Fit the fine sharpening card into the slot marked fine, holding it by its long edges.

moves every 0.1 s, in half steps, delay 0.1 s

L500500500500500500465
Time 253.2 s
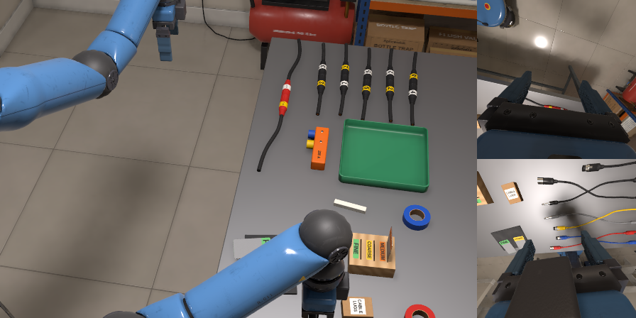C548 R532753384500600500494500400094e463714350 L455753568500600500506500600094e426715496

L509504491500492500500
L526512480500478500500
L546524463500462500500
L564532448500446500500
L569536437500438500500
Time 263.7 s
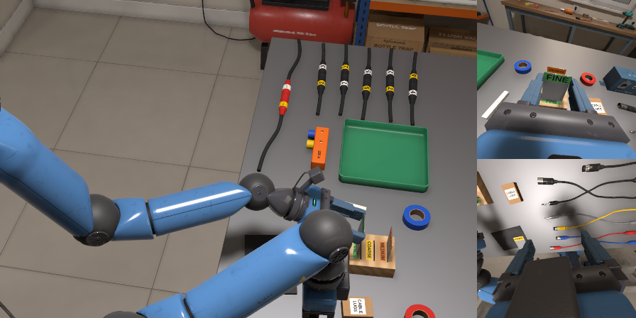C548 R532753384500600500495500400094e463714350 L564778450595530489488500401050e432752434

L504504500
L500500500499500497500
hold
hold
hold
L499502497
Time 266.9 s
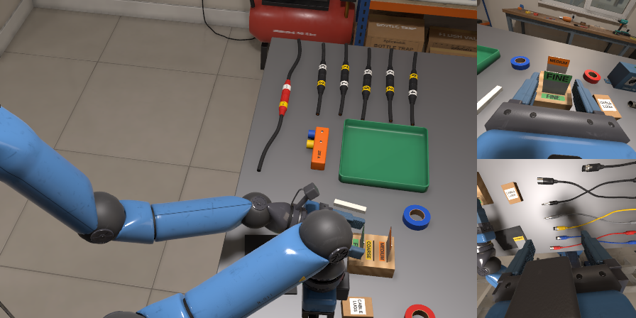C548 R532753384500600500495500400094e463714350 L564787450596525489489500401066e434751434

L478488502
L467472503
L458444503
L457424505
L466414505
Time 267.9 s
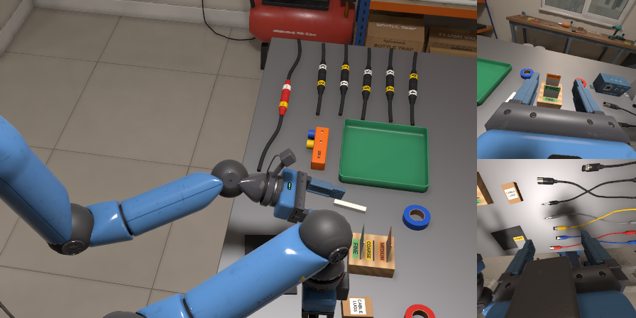C548 R532753384500600500495500400094e463714350 L551764452596526489489500401066e420756431

hold
hold
hold
hold
hold
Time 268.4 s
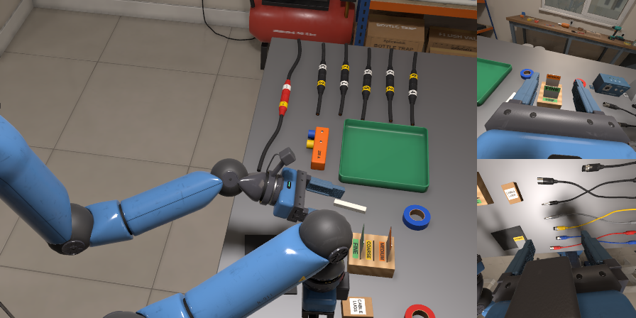C548 R532753384500600500495500400094e463714350 L551763452596525489489500401066e420756431

hold
hold
hold
hold
hold
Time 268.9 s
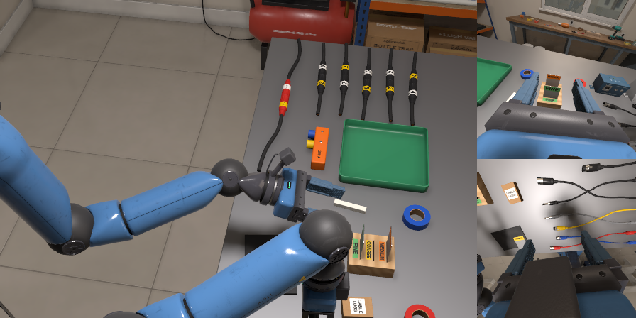C548 R532753384500600500495500400094e463714350 L551763452596525489489500401066e420756431

done
